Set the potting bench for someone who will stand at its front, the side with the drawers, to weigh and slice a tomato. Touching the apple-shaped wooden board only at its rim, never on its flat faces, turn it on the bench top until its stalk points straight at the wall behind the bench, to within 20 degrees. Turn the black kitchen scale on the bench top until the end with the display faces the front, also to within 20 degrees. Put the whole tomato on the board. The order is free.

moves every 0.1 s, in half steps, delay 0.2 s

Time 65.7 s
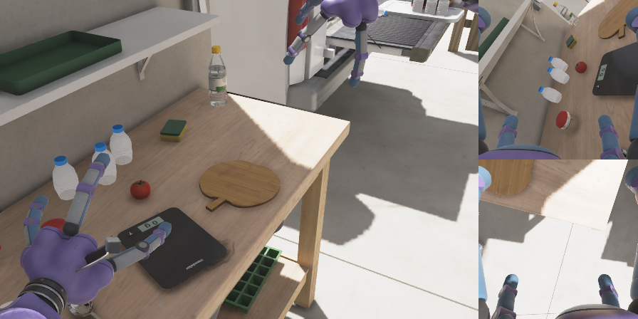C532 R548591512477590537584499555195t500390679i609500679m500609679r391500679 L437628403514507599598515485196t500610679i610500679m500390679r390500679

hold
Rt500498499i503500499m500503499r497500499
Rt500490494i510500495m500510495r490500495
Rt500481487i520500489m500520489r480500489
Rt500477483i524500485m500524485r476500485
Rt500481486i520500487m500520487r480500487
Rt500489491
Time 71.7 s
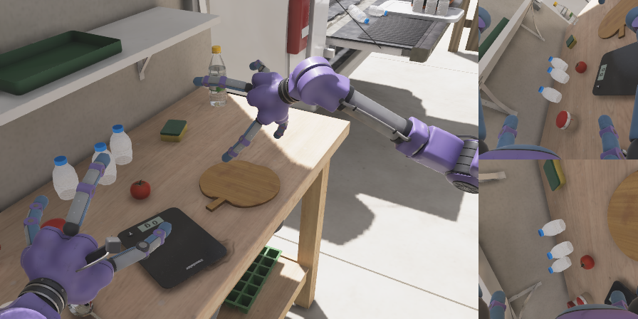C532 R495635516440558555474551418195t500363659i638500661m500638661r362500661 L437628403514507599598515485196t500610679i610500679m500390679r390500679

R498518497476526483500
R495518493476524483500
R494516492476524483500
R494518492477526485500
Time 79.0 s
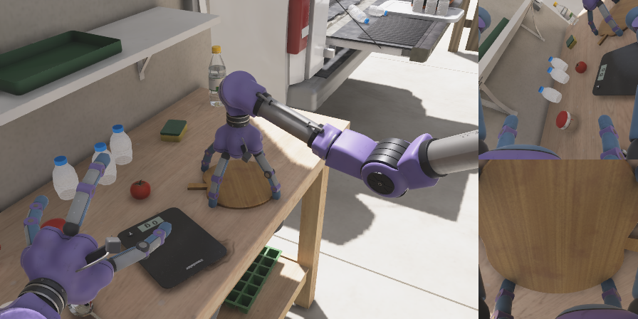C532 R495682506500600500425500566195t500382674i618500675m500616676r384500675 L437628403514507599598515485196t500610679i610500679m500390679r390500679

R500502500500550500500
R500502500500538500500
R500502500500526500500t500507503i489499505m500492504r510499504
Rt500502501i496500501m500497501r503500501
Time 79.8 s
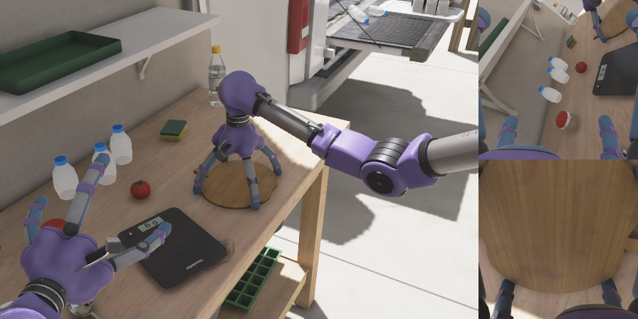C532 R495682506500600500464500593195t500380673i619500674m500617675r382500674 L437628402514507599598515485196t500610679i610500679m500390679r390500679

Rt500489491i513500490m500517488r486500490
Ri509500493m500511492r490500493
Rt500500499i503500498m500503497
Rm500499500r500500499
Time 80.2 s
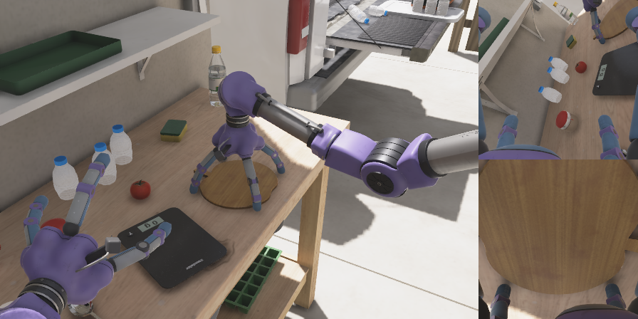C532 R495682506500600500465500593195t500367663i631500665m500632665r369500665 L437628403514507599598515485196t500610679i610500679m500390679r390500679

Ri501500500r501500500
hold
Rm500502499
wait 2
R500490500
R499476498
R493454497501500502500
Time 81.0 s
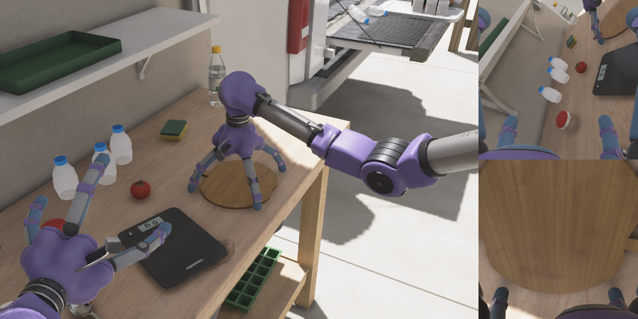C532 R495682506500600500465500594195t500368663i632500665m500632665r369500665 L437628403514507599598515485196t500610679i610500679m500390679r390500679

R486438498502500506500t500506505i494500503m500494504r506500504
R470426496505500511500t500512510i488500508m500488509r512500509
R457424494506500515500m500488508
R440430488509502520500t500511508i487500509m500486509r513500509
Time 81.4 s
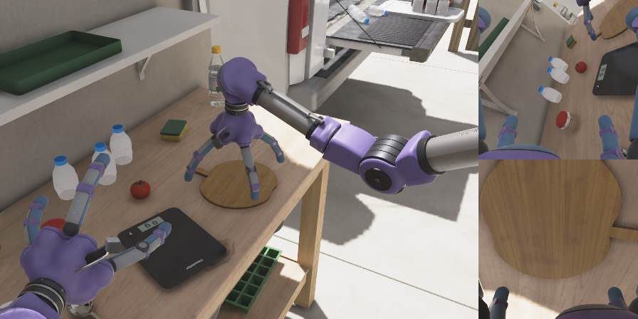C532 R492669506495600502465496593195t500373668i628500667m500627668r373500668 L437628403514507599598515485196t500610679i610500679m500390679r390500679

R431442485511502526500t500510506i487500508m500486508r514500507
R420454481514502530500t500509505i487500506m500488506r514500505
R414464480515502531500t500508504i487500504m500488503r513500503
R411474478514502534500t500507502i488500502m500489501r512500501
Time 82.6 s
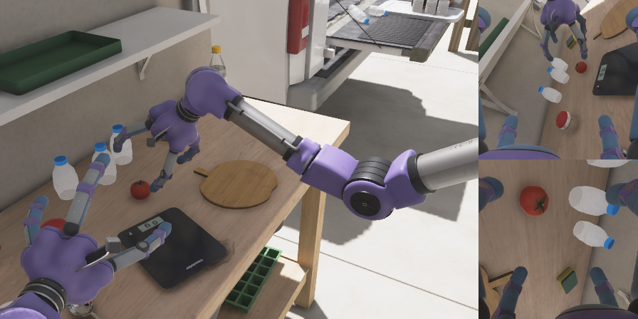C532 R437654494439573530486452587155t500408679i583500679m500582679r420500679 L437628403514507599598515485196t500610679i610500679m500390679r390500679

R477524492506500513500t500510500i488500500m500488500r512500500
R491514494505500507500t500511500i488500500m500488500r505500500
R499506498502500503500t500511500i495500500m500495500r505500500
Rt500510500i495500500m500495500r504500500
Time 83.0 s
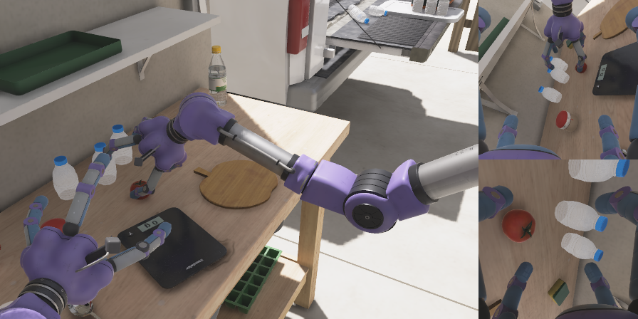C532 R431659492433566535491446584128t500420679i569500679m500568679r433500679 L437628403514507599598515485196t500610679i610500679m500390679r390500679

Rt500510500i497500500
Rt500500499i498500500m500498500r502500500
Rt500503499i492500499m500492499r507500499
Rt500505500i499500500m500499500r501500500
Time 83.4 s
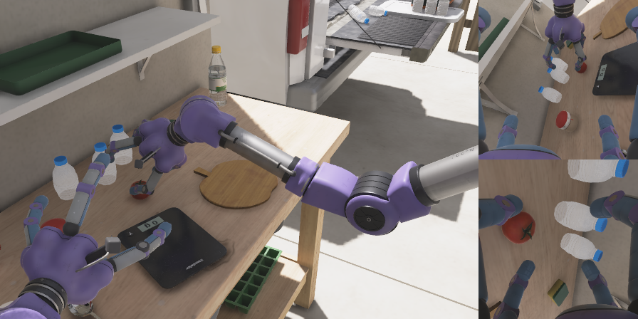C532 R430659492432565535491446584113t500431679i564500679m500564679r436500679 L437628402514507599598515485196t500610679i610500679m500390679r390500679

Rt500505500
R500502500t500505500
R497510502m500502500
R493518505t500502500
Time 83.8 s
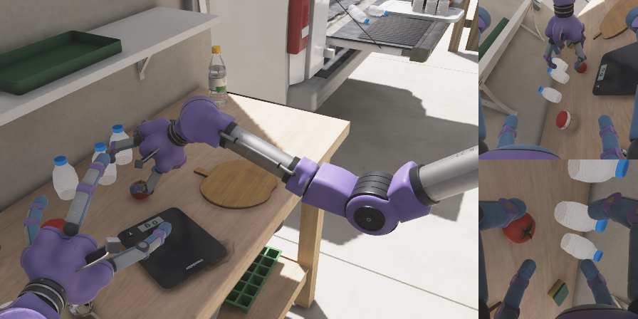C532 R431659492432565535491446584107t500435679i562500679m500562679r438500679 L437628402514507599598515485196t500610679i610500679m500390679r390500679

R489532508
R485544510
R487544509
R490536507
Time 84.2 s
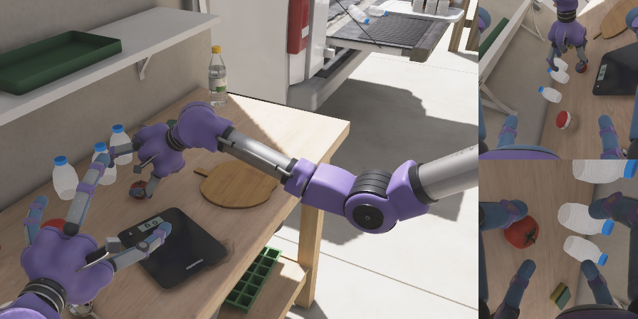C532 R428665494433565535491446584106t500437679i563500679m500563679r437500679 L437628403514507599598515485196t500610679i610500679m500390679r390500679

R493524505
R494516502
hold
hold
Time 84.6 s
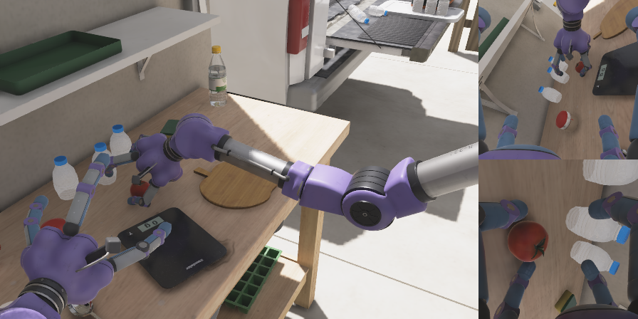C532 R426671495432565535491446584106t500437679i563500679m500563679r437500679 L437628403514507599598515485196t500610679i610500679m500390679r390500679

hold
Rt500504500i495500500m500495500r505500500
Rt500512500i488500500m500488500r512500500
Ri488500500m500488500r512500500
Rt500512500i488500500m500488500r512500500
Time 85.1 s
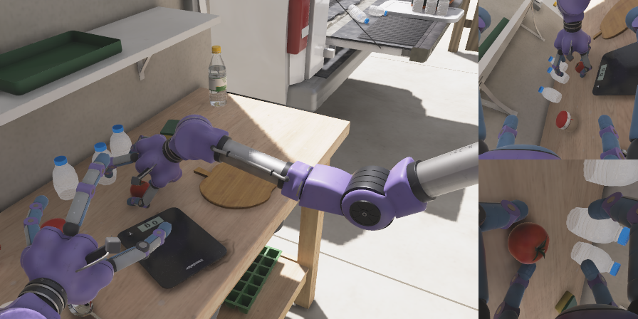C532 R426671495432565535491446584098t500441679i559500679m500559679r441500679 L437628403514507599598515485196t500610679i610500679m500390679r390500679

Rt500508500
Rt500504499i495500499m500495499r505500499
Rt500507498i490500497m500490497r512499497
Rt500510497i488500496m500488496r515499495
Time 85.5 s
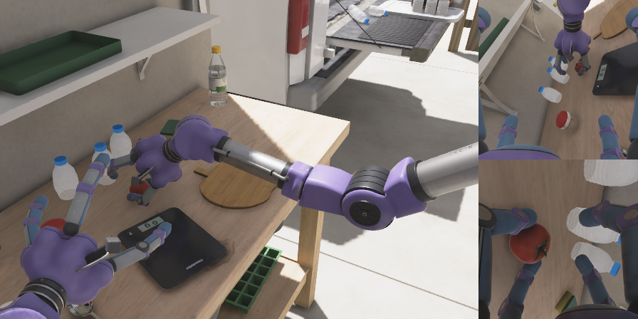C532 R426671495432565535491446584076t500451679i547500679m500548679r450501679 L437628403514507599598515485196t500610679i610500679m500390679r390500679

Rr514498496
Ri494500499m500494499
Rt500508498i497500500m500497500r511495498
Rt500509498i497500500m500498500
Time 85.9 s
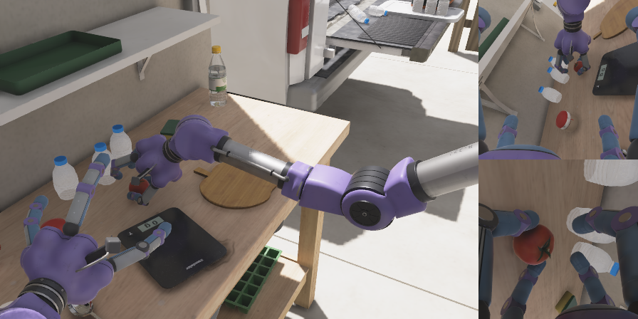C532 R426671495432565535491446584062t500454678i536500675m500536675r456505677 L437628403514507599598515485196t500610679i610500679m500390679r390500679

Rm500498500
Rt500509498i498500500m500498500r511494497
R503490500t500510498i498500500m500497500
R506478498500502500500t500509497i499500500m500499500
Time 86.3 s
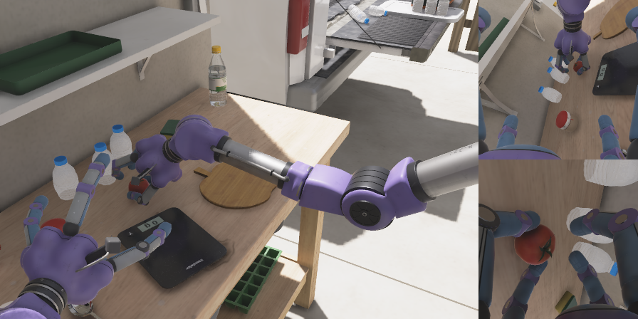C532 R426671495432565535491446584059t500456679i533500675m500534675r457507678 L437628403514507599598515485196t500610679i610500679m500390679r390500679

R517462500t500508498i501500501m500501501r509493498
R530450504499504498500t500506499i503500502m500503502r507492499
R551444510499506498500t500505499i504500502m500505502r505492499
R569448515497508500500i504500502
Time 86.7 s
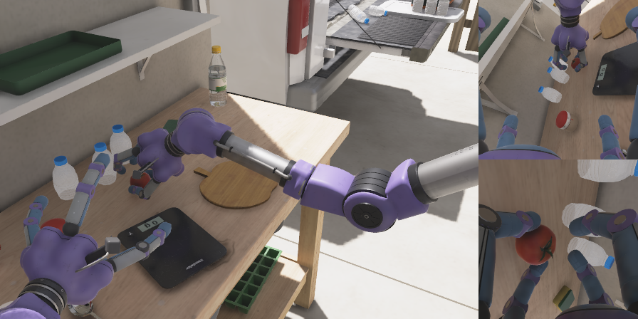C532 R430664495433565536493446584058t500456679i533500676m500534676r457507678 L437628402514507599598515485196t500610679i610500679m500390679r390500679

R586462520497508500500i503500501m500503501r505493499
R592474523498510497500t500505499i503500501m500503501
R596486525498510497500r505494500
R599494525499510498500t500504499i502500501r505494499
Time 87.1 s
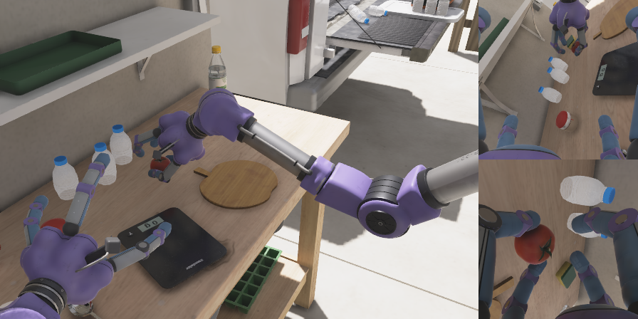C532 R447655499436566539498447585063t500456680i537500678m500538678r455506679 L437628403514507599598515485196t500610679i610500679m500390679r390500679

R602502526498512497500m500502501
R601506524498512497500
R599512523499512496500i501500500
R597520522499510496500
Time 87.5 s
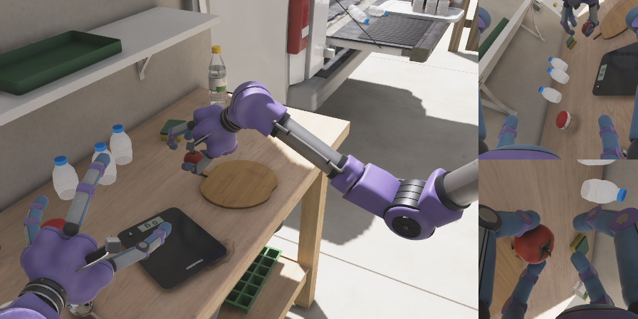C532 R469655504440567544504448585065t500455680i539500679m500540679r454505680 L437628402514507599598515485196t500610679i610500679m500390679r390500679

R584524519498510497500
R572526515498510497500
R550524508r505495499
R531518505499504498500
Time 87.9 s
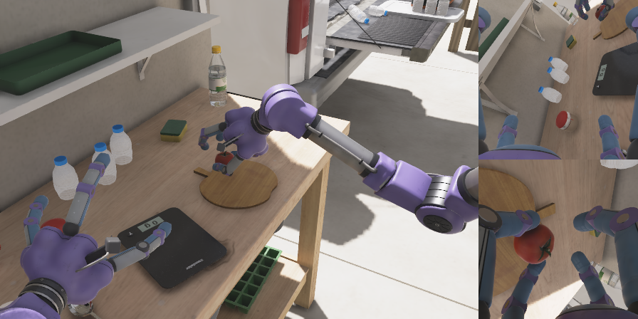C532 R487660508445569547510449585066t500455680i540500679m500540679r454505680 L437628402514507599598515485196t500610679i610500679m500390679r390500679

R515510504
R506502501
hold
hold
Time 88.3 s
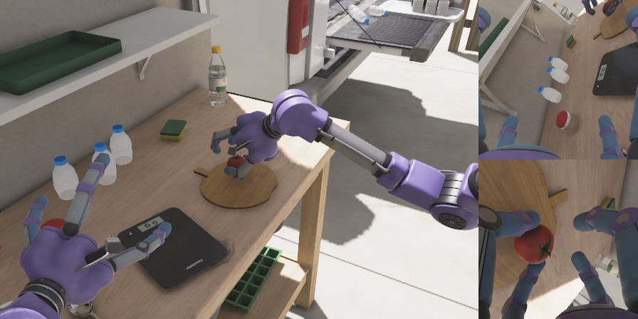C532 R491662509446569548511449585065t500455680i540500679m500540679r454505680 L437628402514507599598515485196t500610679i610500679m500390679r390500679

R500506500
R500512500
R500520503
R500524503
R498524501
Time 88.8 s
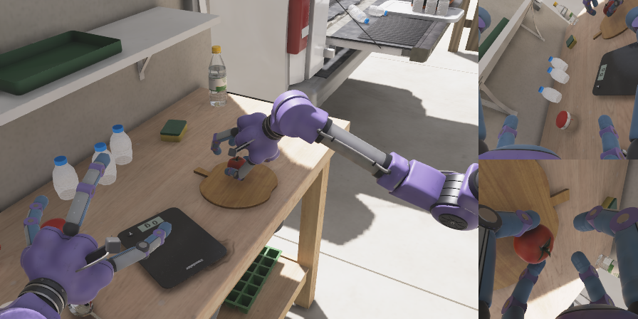C532 R491664509446569548511449585065t500455680i540500679m500540679r454505680 L437628403514507599598515485196t500610679i610500679m500390679r390500679

R500518500500498500500
R500512500
R500508500
Rt500502499i503500500m500503500r503495499
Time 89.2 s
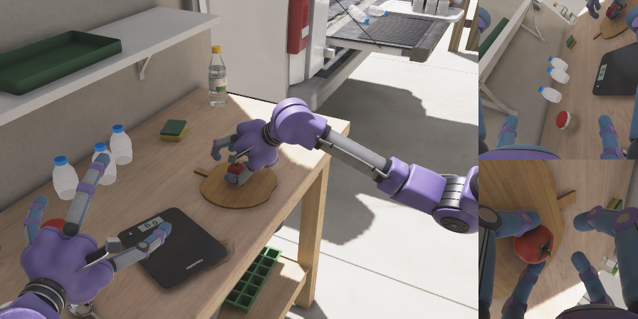C532 R491668509446569548510449586065t500455680i540500679m500540679r454505680 L437628403514507599598515485196t500610679i610500679m500390679r390500679

Rt500498499i507500500m500506500r499495499
Rt500496499i509500500m500509500r497495499
Rt500496498i508500500r498495498
Rt500498499r499496498
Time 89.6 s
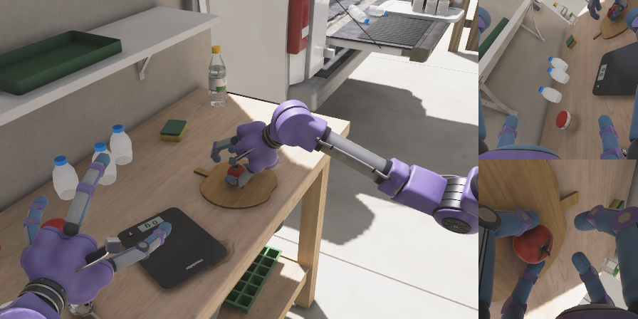C532 R491669509446569547510449586072t500453680i544500679m500544679r452503680 L437628403514507599598515485196t500610679i610500679m500390679r390500679

hold
hold
Rt500495500i505500500m500506500r495499500
R498498501t500494499i505500500r494499500
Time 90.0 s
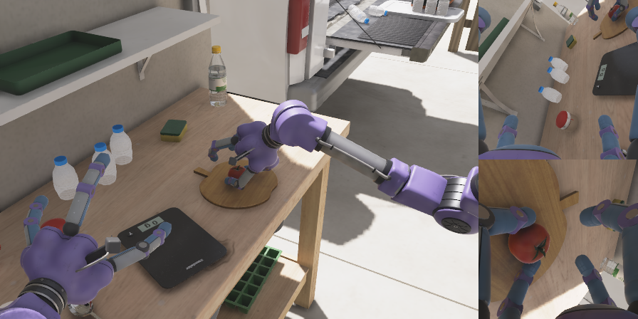C532 R491669509446569548510449586081t500449679i550500679m500550679r449500678 L437628403514507599598515485196t500610679i610500679m500390679r390500679

R497496502t500493500i506500500m500507500r493500500
R495494503t500493500i508500500m500507500r493501500
R495492503i508500500m500507500r494501500
R496492505t500493500i509500500m500509500r492501500
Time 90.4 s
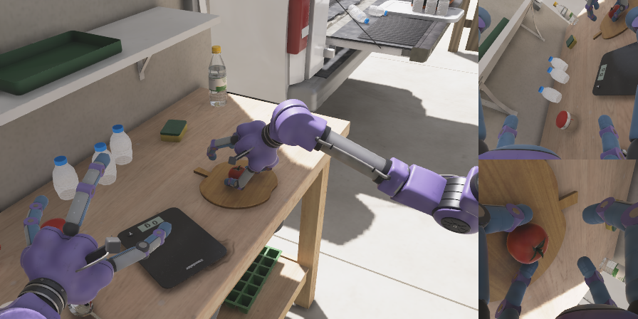C532 R491669509446569547510449586094t500442678i555500679m500556679r443499678 L437628403514507599598515485196t500610679i610500679m500390679r390500679

R496494505
Ri504500500
R498500501
hold
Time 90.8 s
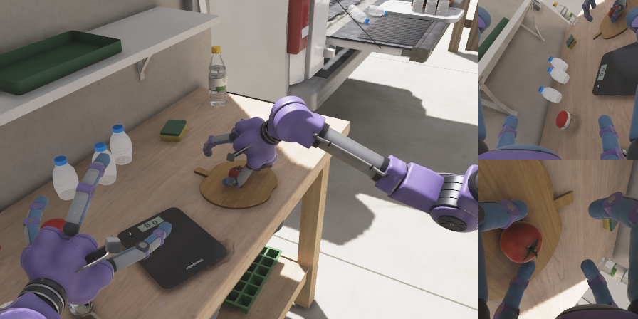C532 R490667510446569547510449586110t500435679i564500679m500565679r435500678 L437628403514507599598515485196t500610679i610500679m500390679r390500679

hold
R502490499
R505476497
R504456492
R505442487500496497500t500494500i506500500m500506500r494500500
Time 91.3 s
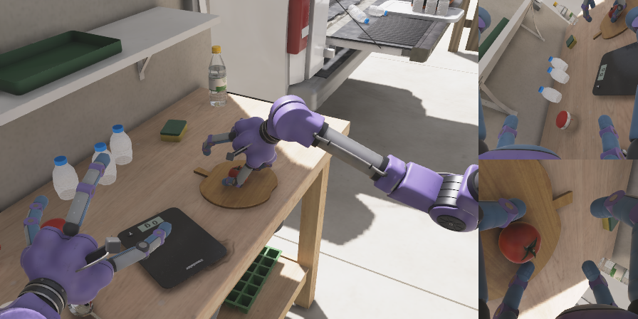C532 R490666510446569547510449586111t500435679i565500679m500566679r434500678 L437628403514507599598515485196t500610679i610500679m500390679r390500679

R501442480501490492500t500482500i518500500m500518500r482500500
R497448475503484490500t500474500i529500500m500529500r471500500
R485464469504476488500t500465500i535500500m500535500r464500500
R478476466506470484500t500463494i539500494m500538494r462500494
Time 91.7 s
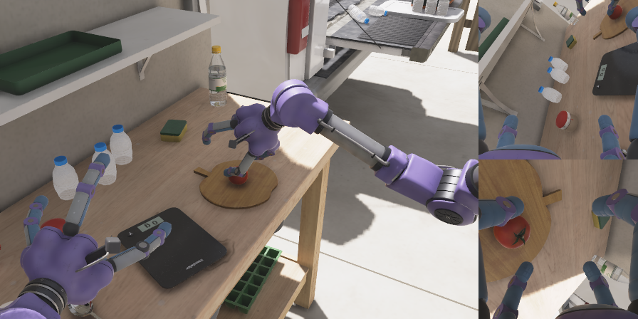C532 R490654507446571546504448585133t500423679i575500679m500576679r424500679 L437628403514507599598515485196t500610679i610500679m500390679r390500679

R476486466504468482500t500461485i539500485m500539485r462500485
R476488466506468484500t500469481i534500483m500534483r467500483
R475488464506468484500
R475490464506468484500t500491493m500511493
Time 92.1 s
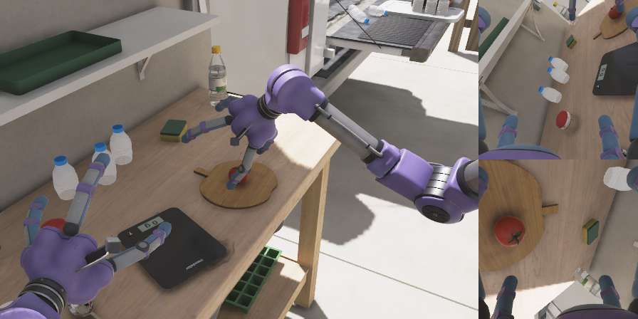C532 R486650499445575537480446581195t500377670i622500671m500622672r378500671 L437628403514507599598515485196t500610679i610500679m500390679r390500679

R474490464506468484500
R476494463506468484500t500499497
R476496463506468484500t500500499
R476498466506468484500
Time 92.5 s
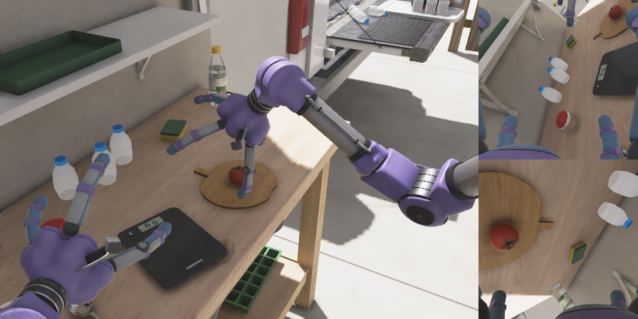C532 R481648491447580527454446570195t500363659i638500662m500638662r362500662 L437628403514507599598515485196t500610679i610500679m500390679r390500679

R476500466506470484500
R476502463506470484500
R476502463506468484500
R477506465506468484500
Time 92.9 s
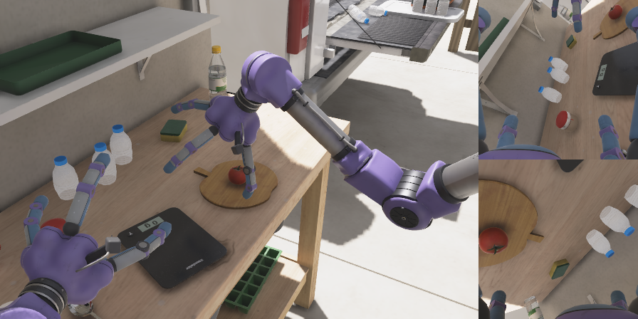C532 R476648483451585519433449554195t500363659i638500662m500638662r362500662 L437628403514507599598515485196t500610679i610500679m500390679r390500679

R477508465507468485500
R476510463507468485500
R477512465507468483500
R477512465507468483500
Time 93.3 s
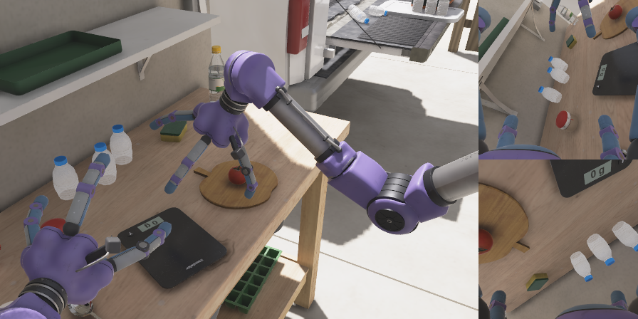C532 R471649475457590512417456533195t500363659i638500662m500638662r362500662 L437628403514507599598515485196t500610679i610500679m500390679r390500679

R477514465506470484500
R477514465506470484500
R479518463504468482500
R479518463504468482500
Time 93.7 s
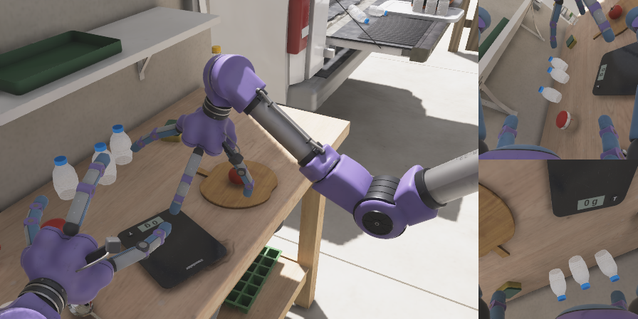C532 R467652467467594507406466510195t500363659i638500662m500638662r362500662 L437628403514507599598515485196t500610679i610500679m500390679r390500679

R480522465504468485500
R480524465504468485500
R482528464504468485500
R482528464504468485500
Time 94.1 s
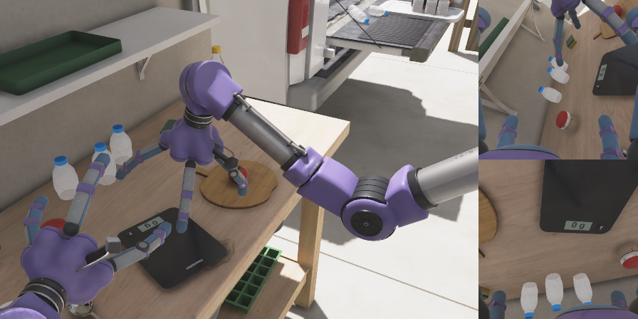C532 R463657459477597504404478485195t500363659i638500662m500638662r362500662 L437628403514507599598515485196t500610679i610500679m500390679r390500679

R482534464503468483500
R483536466501468484500
R484544464501468487500
R486544466502468489500
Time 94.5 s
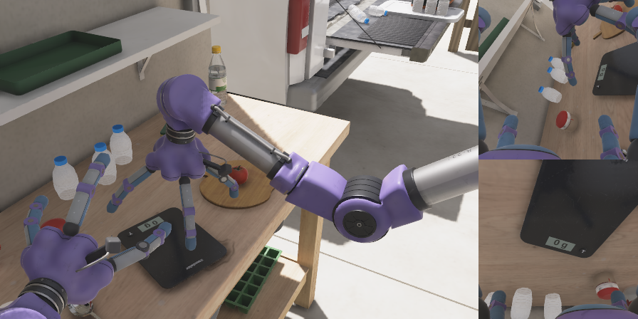C532 R459664452489599502408491461195t500363659i638500662m500638662r362500662 L437628403514507599598515485196t500610679i610500679m500390679r390500679

R488544469500470490500
R490538475499474491500
R493526483500482493500
R496516488500488497500
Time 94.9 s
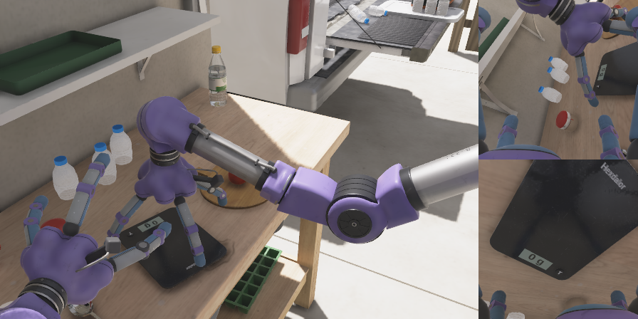C532 R457673445498600500419498441195t500363659i638500662m500638662r362500662 L437628403514507599598515485196t500610679i610500679m500390679r390500679

hold
hold
hold
hold
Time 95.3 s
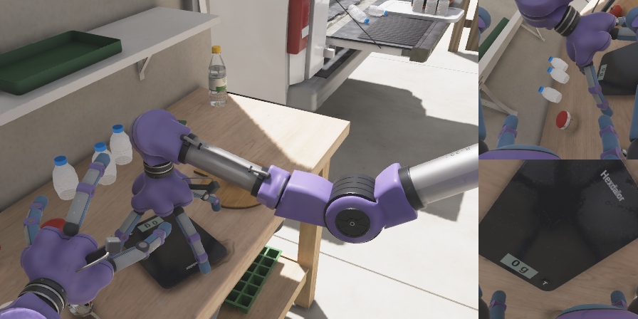C532 R456676443500600500424500435195t500363659i638500662m500638662r362500662 L437628403514507599598515485196t500610679i610500679m500390679r390500679

R500504500t500502501i498500501m500498501r502500501
R500510500t500506504i491500506m500491506r509500506
R503516500t500502502i497500502m500497502r503500502
R503516500t500506504i490500506m500490506r510500506
R500514500t500499499i501500499m500500499r500500499
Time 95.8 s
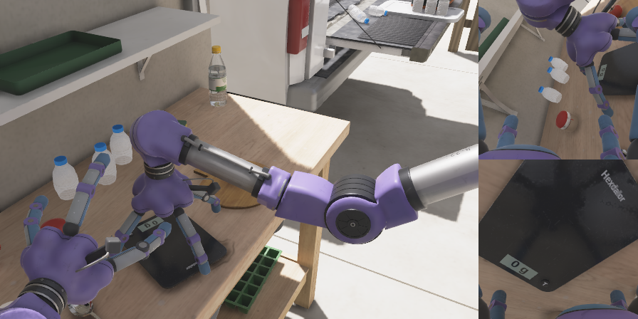C532 R456677443500600500424500435195t500366661i634500665m500634664r366500665 L437628402514507599598515485196t500610679i610500679m500390679r390500679

R500510500t500505503i492500504m500491505r509500505
R500506500t500500501i500500499m500500499r500500499
Rt500506504i491500504m500491504r510500504
Rt500498500i505500496m500505496r495500496
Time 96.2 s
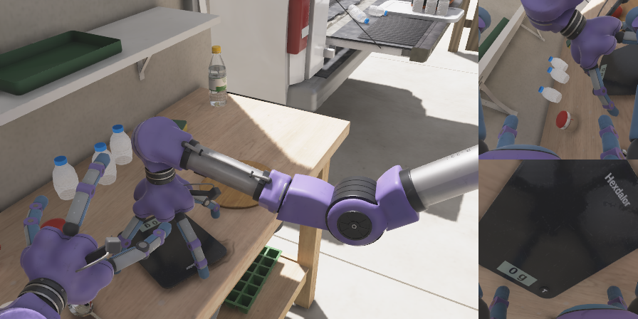C532 R456680443500600500424500435195t500369663i629500667m500628667r372500668 L437628403514507599598515485196t500610679i610500679m500390679r390500679

Rt500503504i492500506m500494505r506500505
Rt500508508i489500508m500490507r508500507
Rt500512509m500487509r512500508
Rt500513508i486500507m500487508r514500508
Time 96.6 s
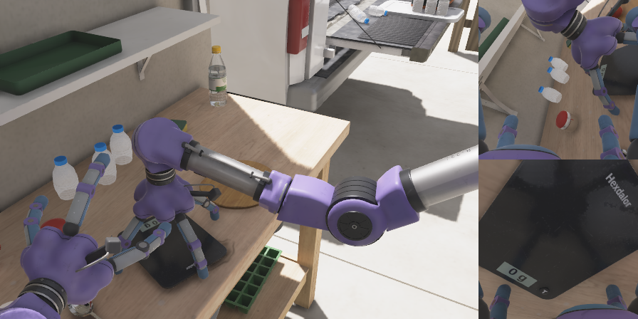C532 R456680443500600500424500435195t500371666i626500669m500626669r374500669 L437628403514507599598515485196t500610679i610500679m500390679r390500679

Rt500511507i498500501m500488505r506500503
Rt500509505i499500500m500488503r501500500
Rt500507503m500489501
Rt500508501m500487500
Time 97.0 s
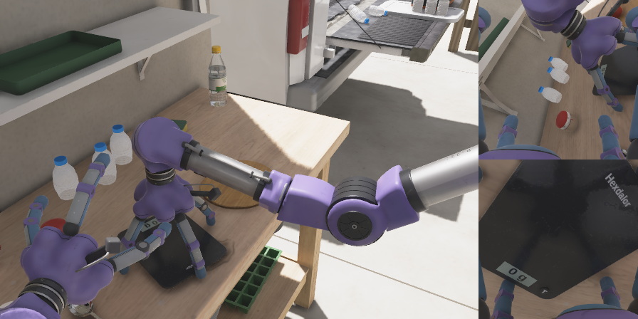C532 R456680443500600500424500435195t500386677i619500674m500610678r382500675 L437628402514507599598515485196t500610679i610500679m500390679r390500679

Rm500488500
Rt500504500m500488500r501500500
Rt500503500m500489500r501500500
Rt500503500m500495500r500500501
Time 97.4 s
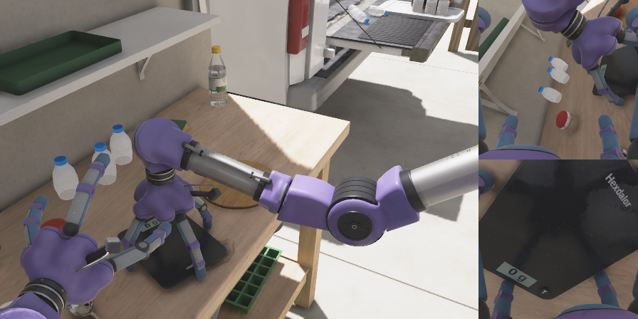C532 R456680443500600500424500435179t500396679i619500674m500594679r381500674 L437628403514507599598515485196t500610679i610500679m500390679r390500679

Rt500508500m499500500r499500500
Rt500508500m500501500
Rt500507500
Rt500497501i493500503m500494501r507500503
